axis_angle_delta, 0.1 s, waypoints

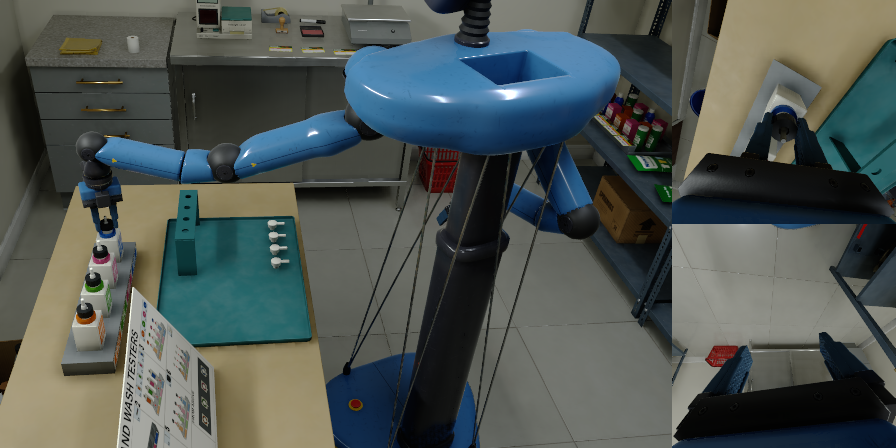R 211 -215 18, 52 0 -85, 0 100 0, 94. L 356 804 149, -1 -1 -100, -1 -100 1, 32. Base. Camera -1100 924 1160, 71 -39 -58, -43 -90 7

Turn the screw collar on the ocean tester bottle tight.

right position: 0.0 0.0 0.0
left position: 0.0 0.0 0.0; rotation: 0.00 0.00 -1.00 16.7; gripper: 0.0
base: 0.1 0.0 0.0
